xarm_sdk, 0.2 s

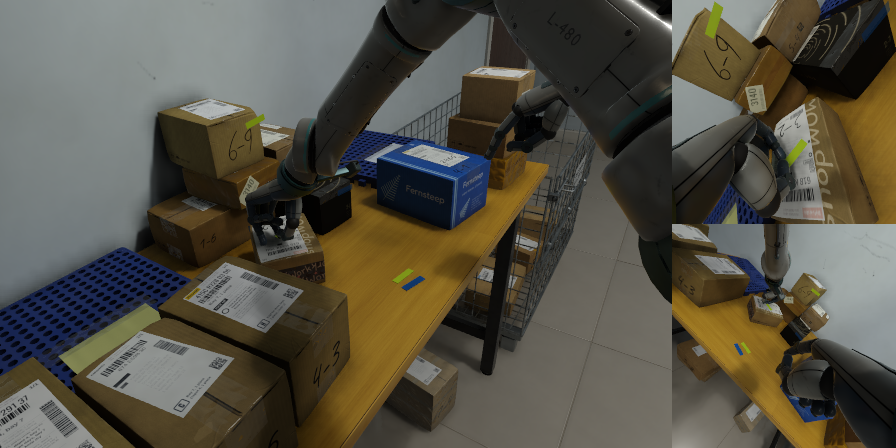R 520 148 213, 0 0 -100, 43 90 0, 0, tips 33 78 94, 29 110 116, 5 29 74, -8 26 69, -19 29 64. L 542 569 75, -14 17 -98, -75 -66 0, 0, tips 18 -40 102, 20 -54 102, 7 -33 75, -12 -49 116, -16 -31 62. Camera -142 445 496, 87 2 -50, -1 -100 -6
right.set_servo_cartesian([520.4, 147.7, 213.1, 180.0, -0.2, 154.5])
right.set_gripper_position(0)
right.move_thumb(33.0, 78.4, 94.5)
right.move_index(29.3, 110.2, 115.5)
right.move_middle(5.4, 28.8, 74.1)
right.move_ring(-7.8, 25.8, 69.5)
right.move_little(-18.6, 28.7, 63.9)
left.set_servo_cartesian([542.4, 568.9, 75.2, -179.8, 12.7, -48.5])
left.set_gripper_position(0)
left.move_thumb(17.6, -40.3, 101.8)
left.move_index(20.0, -53.9, 102.5)
left.move_middle(6.6, -32.9, 75.3)
left.move_ring(-12.0, -49.4, 116.2)
left.move_little(-16.3, -30.7, 62.0)

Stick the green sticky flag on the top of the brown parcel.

right.move_thumb(33.0, 78.3, 94.4)
right.move_index(29.4, 110.4, 115.5)
right.move_middle(5.3, 28.3, 73.8)
right.move_ring(-8.0, 25.3, 69.5)
right.move_little(-17.9, 29.1, 64.1)
left.move_thumb(17.6, -32.3, 104.3)
left.move_index(17.4, -65.9, 105.0)
left.move_middle(6.6, -35.9, 87.3)
left.move_ring(-9.5, -35.5, 91.7)
left.move_little(-17.3, -31.7, 69.0)
